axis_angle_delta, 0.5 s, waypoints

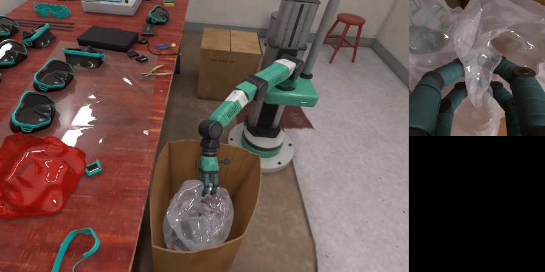R 747 -415 487, 59 3 -81, 76 32 56, 0, tips 18 -6 148, 18 7 146, -18 9 148, -18 -5 148. Camera 1338 -478 1373, -72 3 -70, -3 100 8

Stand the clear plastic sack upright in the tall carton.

position: -1.1 0.0 0.2; rotation: -0.58 0.37 0.72 6.8; thumb: 0.1 2.6 -1.6; index: 0.0 -3.2 -1.9; middle: 0.0 -3.5 -2.2; ring: 0.0 3.6 -2.4
